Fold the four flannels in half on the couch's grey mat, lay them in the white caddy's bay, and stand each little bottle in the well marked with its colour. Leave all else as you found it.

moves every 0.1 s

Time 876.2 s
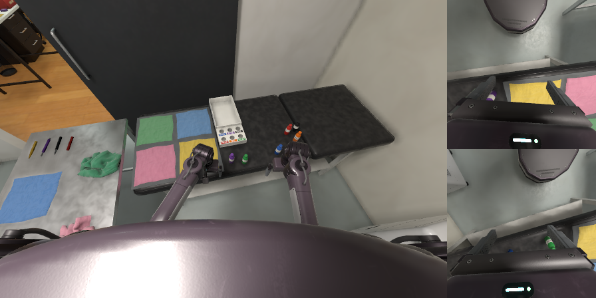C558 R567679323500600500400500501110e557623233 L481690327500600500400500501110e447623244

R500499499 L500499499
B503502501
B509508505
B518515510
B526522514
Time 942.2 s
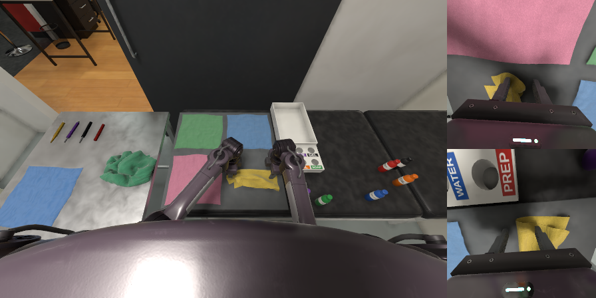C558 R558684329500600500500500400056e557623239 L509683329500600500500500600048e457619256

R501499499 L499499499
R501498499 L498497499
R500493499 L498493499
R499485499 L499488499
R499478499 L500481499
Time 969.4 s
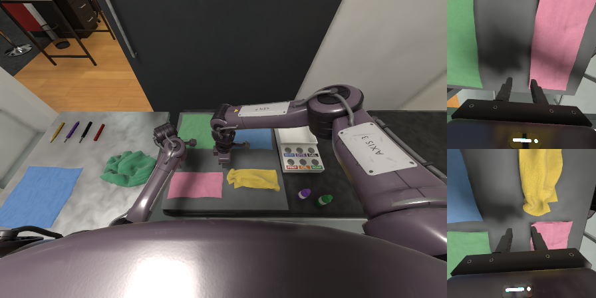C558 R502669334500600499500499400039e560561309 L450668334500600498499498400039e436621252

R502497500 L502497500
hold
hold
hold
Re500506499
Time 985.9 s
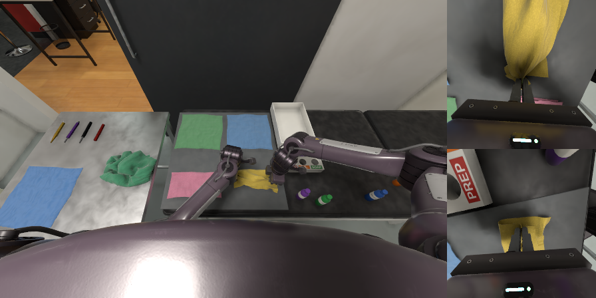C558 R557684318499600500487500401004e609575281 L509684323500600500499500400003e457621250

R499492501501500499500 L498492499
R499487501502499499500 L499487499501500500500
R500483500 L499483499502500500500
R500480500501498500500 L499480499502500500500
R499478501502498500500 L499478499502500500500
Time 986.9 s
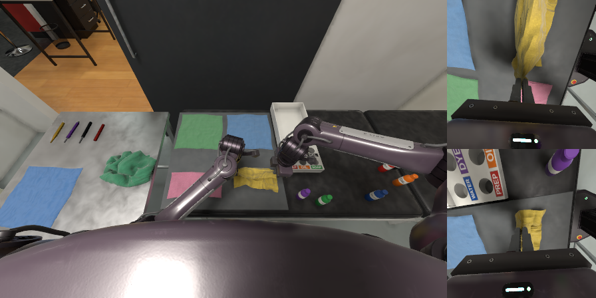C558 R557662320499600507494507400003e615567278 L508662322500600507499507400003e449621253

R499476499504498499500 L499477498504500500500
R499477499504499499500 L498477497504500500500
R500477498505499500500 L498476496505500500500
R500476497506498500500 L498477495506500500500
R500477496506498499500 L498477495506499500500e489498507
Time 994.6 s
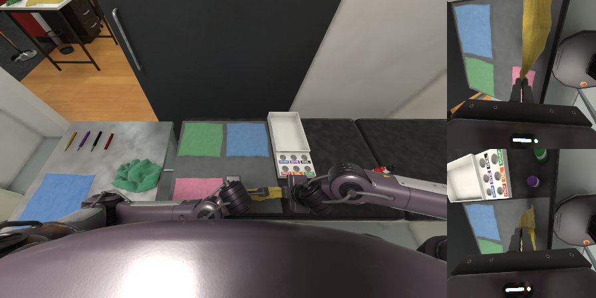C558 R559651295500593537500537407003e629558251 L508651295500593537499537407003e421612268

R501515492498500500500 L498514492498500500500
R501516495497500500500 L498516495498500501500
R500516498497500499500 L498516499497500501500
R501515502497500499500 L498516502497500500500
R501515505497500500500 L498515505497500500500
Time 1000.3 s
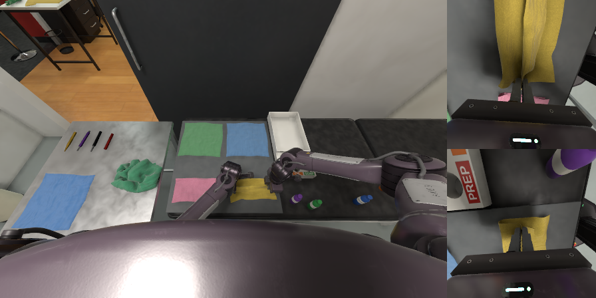C558 R559702315500600500499500400003e604583281 L509702315500600500499500400003e457621245

R501504499 L498504498
R501503499 L498504499
R501502499500500500510 L498503498500500500511
R502501496 L497502495
R502501493500500499521 L497501492500500500522
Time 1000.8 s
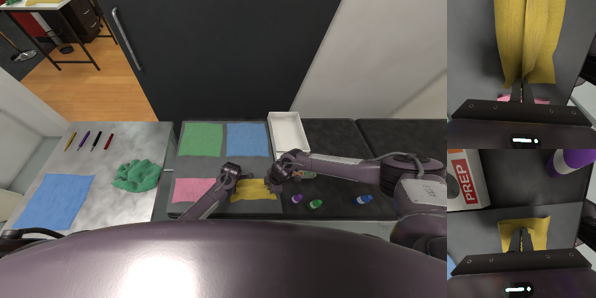C558 R559704315500600500499500400004e604584280 L509704315500600501499501400003e458621245

R502501492 L497501491e495501498
R501500492500500500516 L497501492499500500526
R501500492 L497501492
R500500493500500500508 L498501492500500500508
R500501493 L498501492
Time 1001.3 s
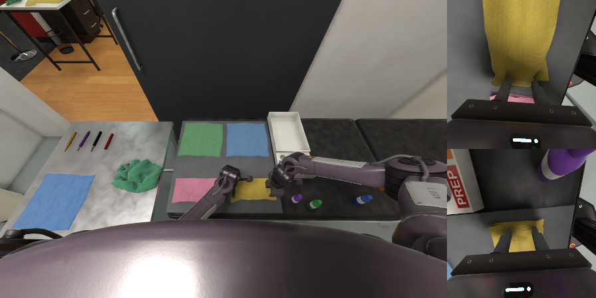C558 R561704311500600500499500400044e606583279 L508704310500600500500500400044e455622242

R500501494 L498501494
R500500494 L499501495
L499500496
R500497498 L499497497
R499492498 L499493498
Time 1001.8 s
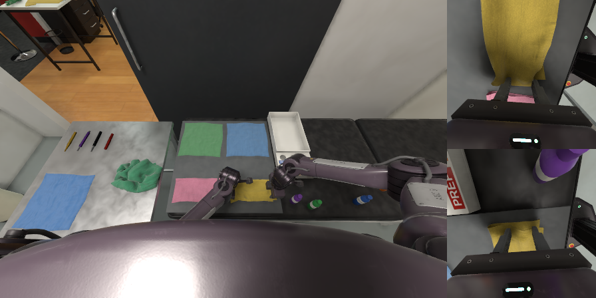C558 R561704309500600500499500400044e607583278 L507704309500600500500500400044e454622241

R499486499 L500486499
R499480500500500500503 L500481499500500500503
R499475502 L499476501
R499473504500500500506 L499473504500500500506
R499475511 L500474511
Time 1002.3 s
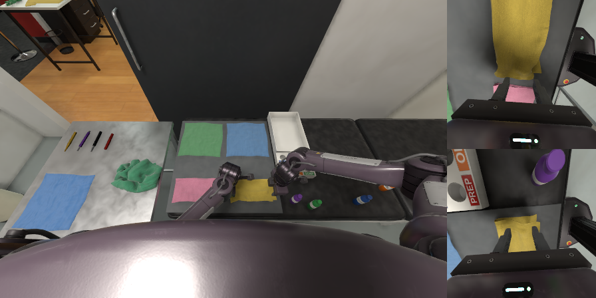C558 R561692310500600500499500400044e611578277 L507692310500600500500500400050e451623241

R499477519500500500510 L500478520500500500504
R499482528e492492515 L500482530
R499487533 L500487532
R499493522 L499493521
Le499498507
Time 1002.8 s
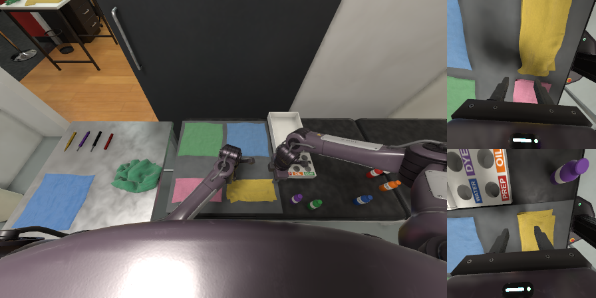C558 R561684323500600500499500400054e608574282 L507684323500600500500500400054e456621249

L499499498
hold
Le498500505
hold
Le499499508
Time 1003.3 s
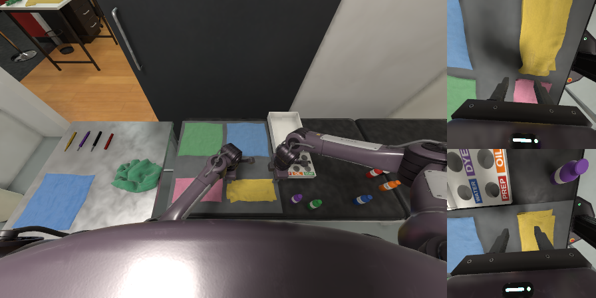C558 R561684323500600500499500400054e608574283 L507684323499600500500500400054e453621251

hold
R499498500500500500503 L498499500500500500503e501497510
R500498513 L499498512e505494521
R499497531 L499497531e510489532
R499497539 L500497539e512485536
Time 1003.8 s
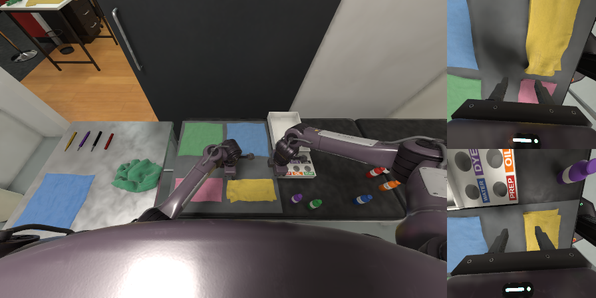C558 R561684331500600500499500400057e605574286 L507684330499600500500500400057e455618260

R499498536 L500498537
R500499528 L499499528
R500498519 L499498519
R499498509 L499498509
R499498502 L499498502
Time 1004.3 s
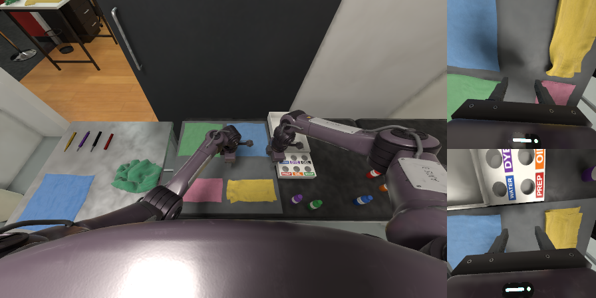C558 R561683344500600500499500400057e597575291 L508683344499600500500500400057e458612271

R499499500
hold
hold
Re498507499
Re498515494
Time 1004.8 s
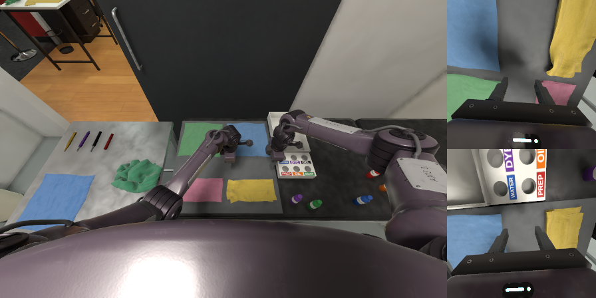C558 R561683345500600500500500400057e597576291 L508683344499600500500500400057e458612271

Re498520490
Re497521490
Re495521490
Re493521490
Re492521490
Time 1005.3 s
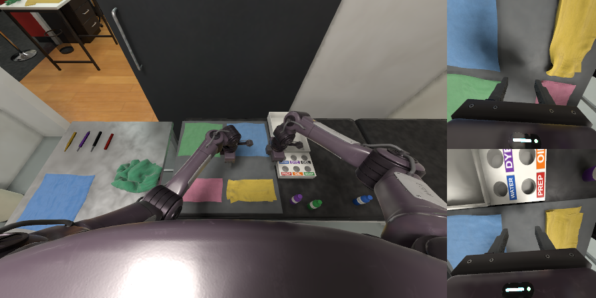C558 R561683345500600500499500400057e596587285 L507683344499600500500500400057e458612272

Re491520490
Re490519491
Re489519491
Re487519491
Re485517491
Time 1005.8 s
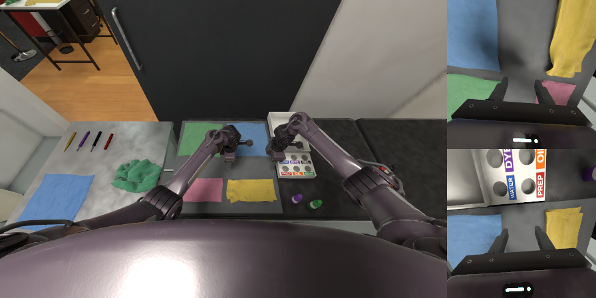C558 R561683345500600500499500400057e591598278 L507683344499600500500500400057e458612272

Re484516491
Re484516492
Re483516492
R499499499e481515492
Re480514492
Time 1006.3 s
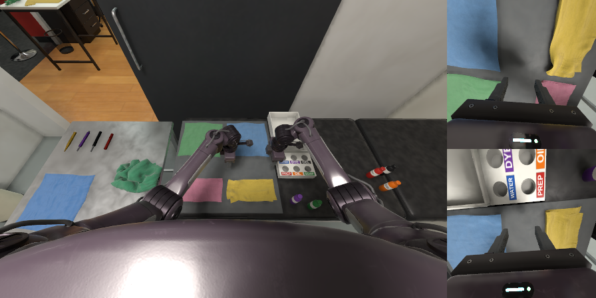C558 R561683345500600500499500400057e583607272 L507683344499600500500500400057e458612272

Re480513492
Re480511491
Re480510491
Re482510491
Re483509491
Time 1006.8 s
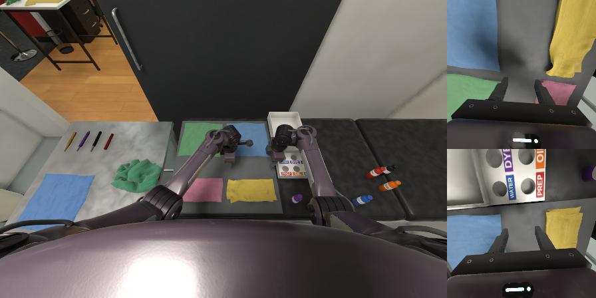C558 R561684345500600500499500400057e572614266 L508683344499600500500500400057e458612272

Re485507490
Re489504493
R499499498
hold
R499499499
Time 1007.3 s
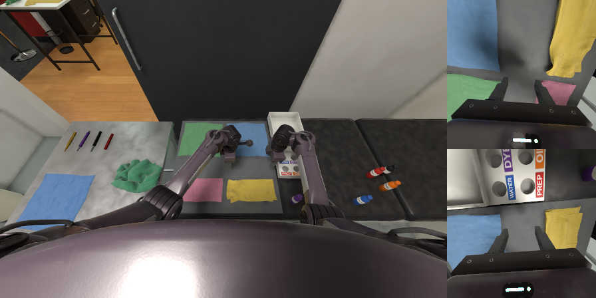C558 R561684344500600500499500400057e567617262 L508683344499600500500500400057e458612272

hold
hold
hold
Le500495508
Le498493513
L499499500e498492514
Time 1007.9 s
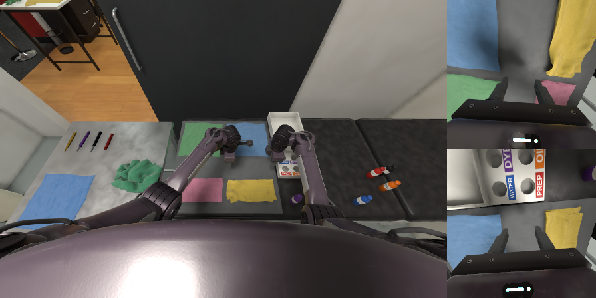C558 R561684344500600500499500400057e567617262 L508683344499600500499500400057e458611274

Le498492513
hold
hold
hold
B502505505
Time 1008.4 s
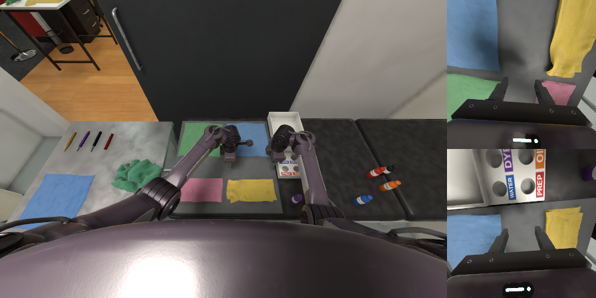C558 R561684344500600500499500400057e567617262 L508683344499600500500500400057e457610277

B508515516
B513524526
B513526527
B509517518
hold
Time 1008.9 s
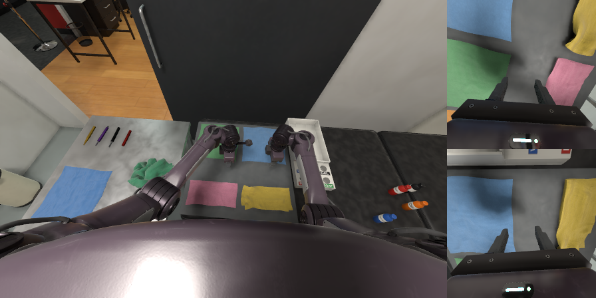C559 R563683343501600500499500400057e571617260 L509684343500600500500500400057e461609275

hold
R508499495500500501500
hold
hold
hold
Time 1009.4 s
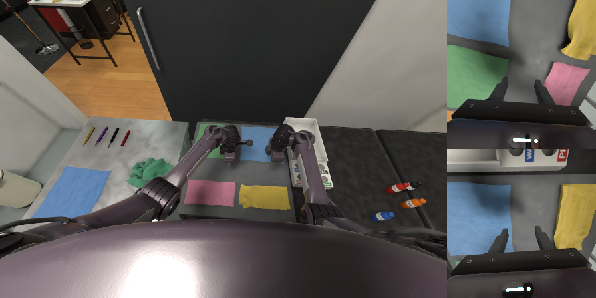C558 R561684345500600500499500400057e566617262 L507684344499600500500500400057e457610277

R497499500
hold
hold
hold
R499498499
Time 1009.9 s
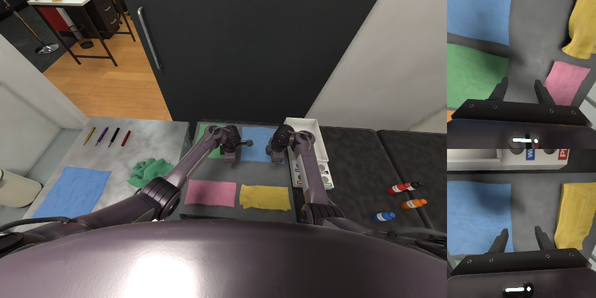C558 R561684345500600500499500400057e567617262 L508683344499600500500500400057e457610277

Re496505503 L498498500e502504501
Re492511503 Le502511500
Re490514504 Le503515499
Re489514504 Le504515499
Re489513504 L500500498e504513499
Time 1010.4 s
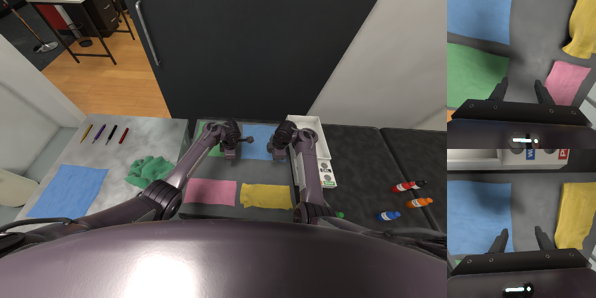C558 R561677344500600500499500400057e562616263 L508677344499600500500500400057e458609275

R499499499e492509504 Le504509500
Re497504503
hold
hold
R499499499 L498499500
R497498501 L496498502
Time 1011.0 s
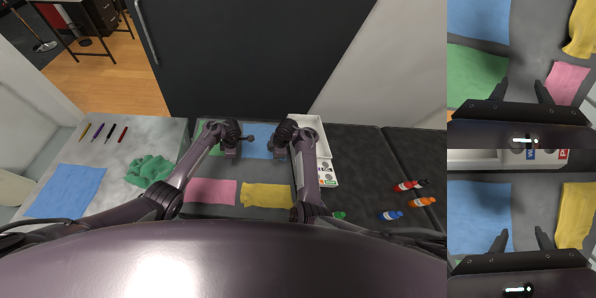C558 R561675345500600500499500400057e559617263 L508675344499600500499500400057e459610275

R494495503 L494496504
R490492507501500500500 L490492507501500500500e499500501
R486489510502501500500 L486489511501501500500e499501500
R482486512 L482487516501501500500e498499502
R478483515501501500500 L480484520502501499500e497497505
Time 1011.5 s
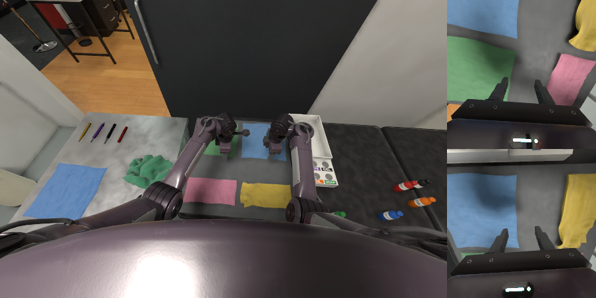C558 R555670349500600501498501400057e557616267 L502670350499600501499501400057e459611274

R476481518502501500500 L477482522502501499500
R474481519502501500500 L475480523502501500500
R474480519502501499500 L475480523502501500500
R475479519502501499500 L476480523502501500500
R475479518502501500500 L476479522
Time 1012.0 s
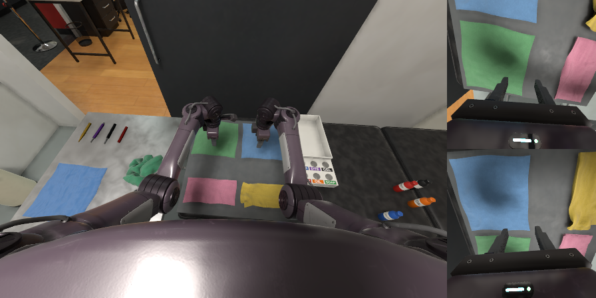C558 R542660360501600504496504400057e552611275 L489660364500600505497505400057e456607280

R476478518 L477478522501501500500
R478476518 L478476522
R478474518 L479475521
R480473518499500500500 L481474520499500500500
R480472518 L482472520
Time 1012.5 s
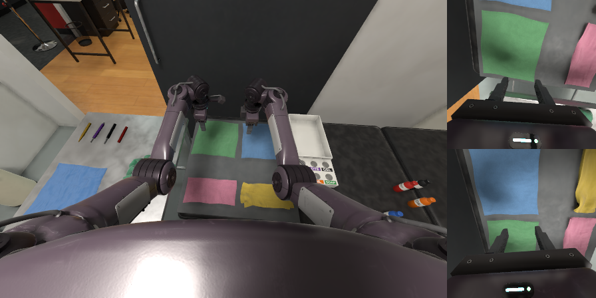C558 R529647371501600504496504400057e547601286 L477647376501600505496505400057e455599290

R481472517499500501500 L482471519499500501500
R482472516498500501500 L482472518498500501500
R483473516 L483473518498500500500
R484475515499500500500 L485475517499500500500e489463524
R486479512499500500500 L487479513499500500500
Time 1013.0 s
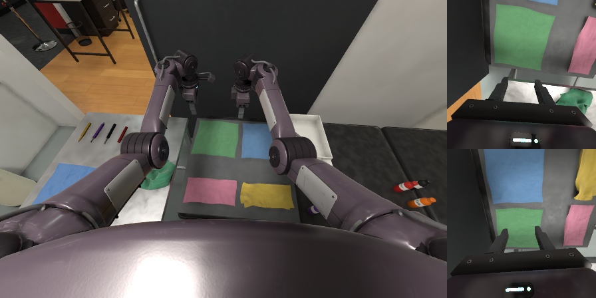C558 R519632381500600501496501400057e543585297 L467632388500600501496501400057e451584301

R489482508499500500500 L490482509499500500500
R494487504 L493487505
R497492502 L496491502
R498496500
L500498498
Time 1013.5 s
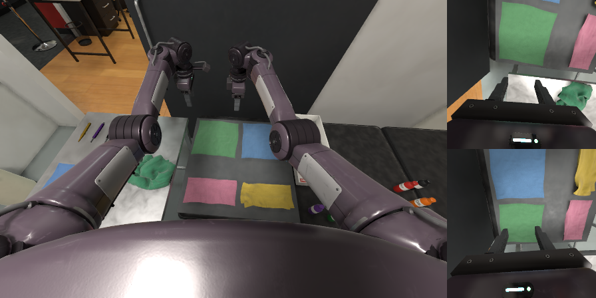C558 R515627385501600500496500400057e542577302 L464627392500600500496500400057e449576305

hold
hold
hold
hold
R501499496 L502499496
R502499495 L502499495
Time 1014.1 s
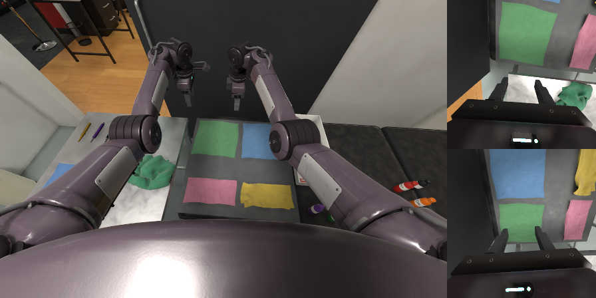C558 R515627385501600500496500400057e542577301 L464627392500600501496501400057e449576305

L502498496
hold
hold
hold
R500499497 L500500496
R500502497e501496503 L500503496e498496503
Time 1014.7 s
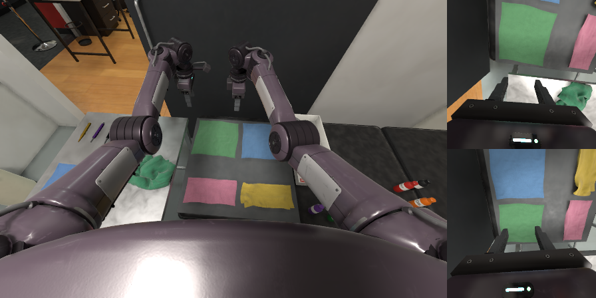C558 R516627385501600500496500400057e542577301 L464627391500600501496501400057e449577304

R500507497e502502504 L501507497e499500504
R501513498e501508503 L501512498e499507503
R501517498e501512503 L501517497e500512502
R501521497e502514503 L500520497e499514502
R501523497e502516502 L500523497e499515502
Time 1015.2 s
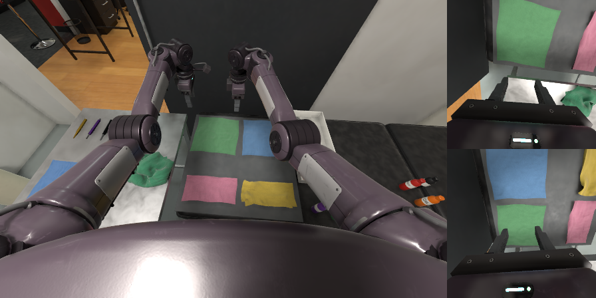C558 R516628385501600500496500400057e542576301 L464628391500600500496500400057e449575305

R501520497e501515502 L500520497e499514502
R501517497e501513503 L500517497e500513502
R500518497e501513503 L501517497e500513502
R500517497e501513503 L501517497e500513502
R501516497e501513503 L500516497e500513502
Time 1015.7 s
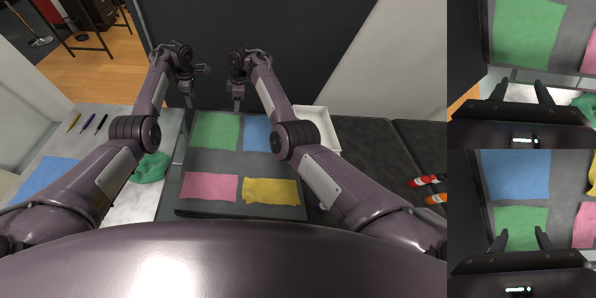C558 R516629385501600500496500400057e542576301 L464629391500600500496500400057e449575305

R501516498e501513503 L500516497e500513502
R501518498e501514503 L501518497e500513502
R500518497e501514502 L501518497e500514502
R500517497e501513502 L500516497e500513502
R500515497e501512503 L500515497e500512503
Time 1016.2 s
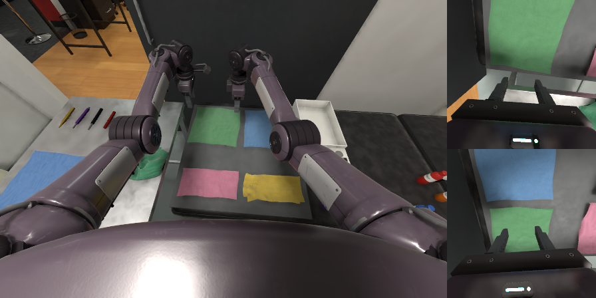C558 R516629385501600500496500400057e542576301 L464629391500600500496500400057e449575305

R501516497e501514503 L500517497e500513503
R501518498e501515502 L501518497e500515502
R500518498e501515502 L501517497e500514502
R500517497e501515502 L500517497e500514502
R501517497e501514502 L500517497e500514502
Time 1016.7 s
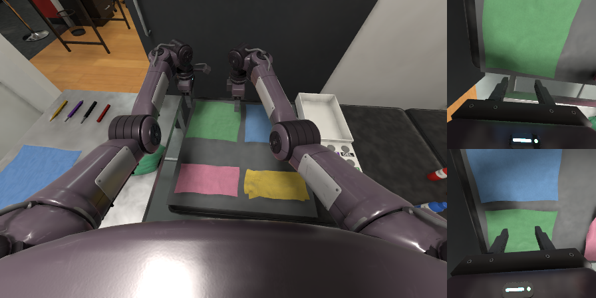C558 R516628385501600500496500400057e542576301 L464628391500600500496500400057e449575305

R501517497e501513503 L500517497e500513502
R501518498e501513503 L501517497e500513502
R500517498e501514502 L501517498e500514502
R500517497e501514502 L500517498e500514502
R500517497e501514502 L500516497e500513502
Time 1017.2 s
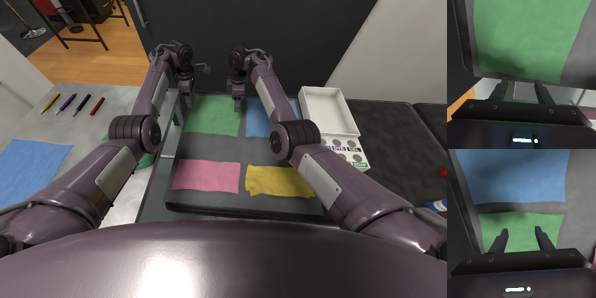C558 R515629385501600500496500400057e542576302 L464628392500600500496500400057e449575305

R501514498e500513502 L500514497e500513502
R501509498e500512503 L501510497e500512503
R500504498e500505503 L501504497e500505503
Le500498502
L500498498500500500500
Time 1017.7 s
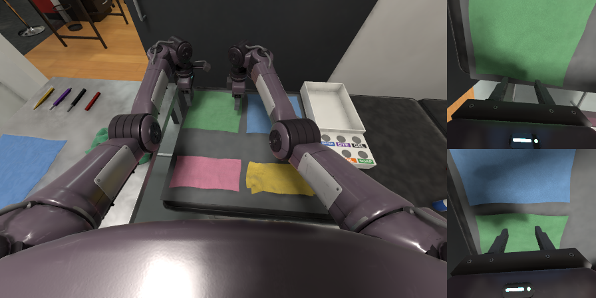C558 R516626385501600500496500400057e542576302 L464626392500600501496501400057e449575305

hold
R501501497
hold
L501500497
R501501497 L501501497
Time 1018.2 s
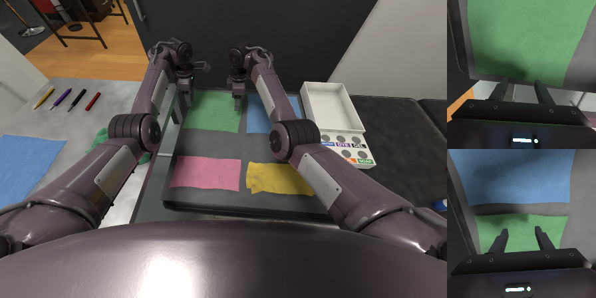C558 R516627385501600500496500400057e542577302 L464627392500600500496500400057e449575305

R501504497 L501504497
R501507498 L501506497
R501509498 L500509497
R501511498500500501500 L500511498
R501512498 L501512498
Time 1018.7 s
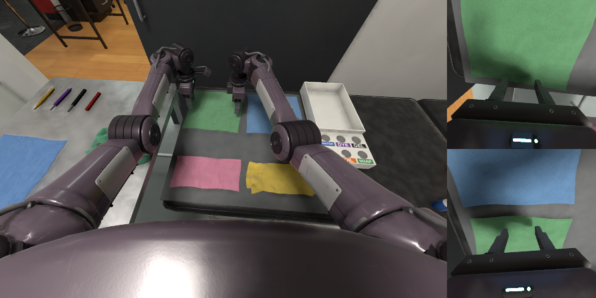C558 R516631385500600500496500400057e543578302 L464631392500600500496500400057e449576305

R502512498 L501512497
R502511497 L501511497
R501510497 L500510497
R500508497 L500508497
R500505498 L501506497
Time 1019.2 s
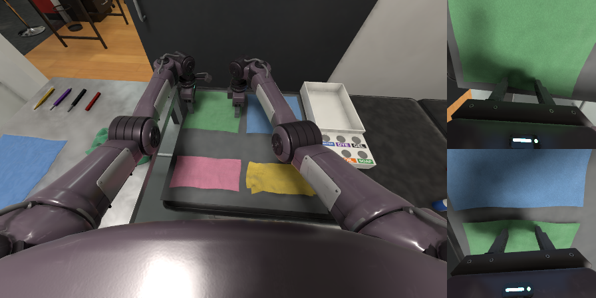C558 R516638385500600500496500400057e544578301 L465638392500600500496500400057e448577305

R501504498 L501504497
R501503498 L500502497
R500502497 L500501497
R500501497500500500497 L500501497500500500497
R500502497499500500496
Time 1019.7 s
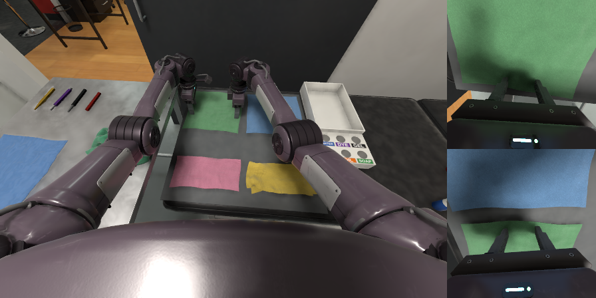C558 R516639385500600500496500400057e544578302 L465639392500600500496500400057e448577305

R500502497499500500508
L500502497500500500496
hold
R500502497500500500490 L501501498500500500493
R500502497500500500490
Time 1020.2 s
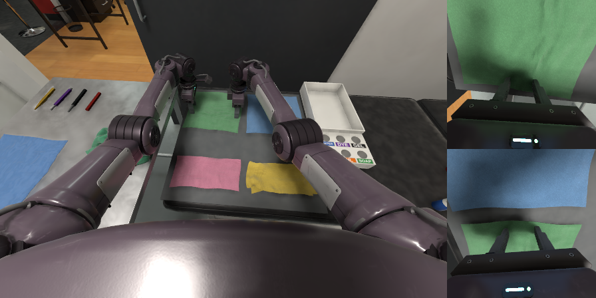C558 R516639386500600500496500400055e544577302 L465639392500600500496500400047e448576305

R500502497500500501490
hold
hold
hold
R501502497500500500492 L500501497500500500490
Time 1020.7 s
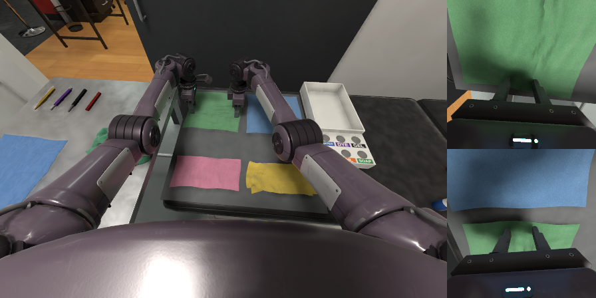C558 R516639386500600500496500400045e544578302 L465639392500600500496500400047e448576305

L500501497500500500490
L500501498500500500490
hold
hold
L500501497500500499490
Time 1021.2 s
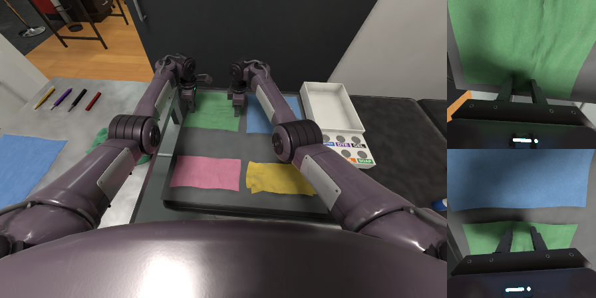C558 R516639385500600500496500400038e544578302 L465639392500600500496500400031e448576305

hold
L500501497500500500509
hold
hold
hold
hold
